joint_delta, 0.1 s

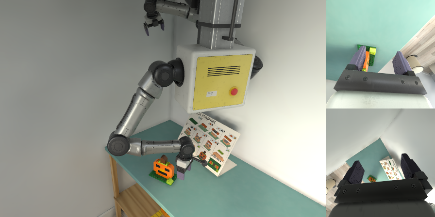R joints 125 -12 -94 55 93 -104 60, 548 118 806, 45 -27 -85, -2 -95 30, 94. L joints -5 39 -102 126 -13 -88 -39, -56 129 154, 0 0 -100, -66 75 0, 69. Torso joints 597. Base. Camera -818 513 947, 85 -29 -44, -31 -95 2

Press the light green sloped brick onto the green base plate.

L498499499500498499500500 B500500500
